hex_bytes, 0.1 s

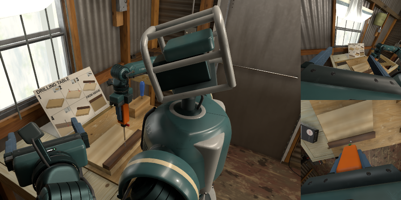R -109 571 848, 2 100 0, 50 -1 86, 42. L -212 297 372, -49 7 87, 87 1 49, 110. Base. Camera 1702, 1 50 87, 100 -3 0

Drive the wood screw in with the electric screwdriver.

7EF80382281281A800B5E800800800800800800000800800800
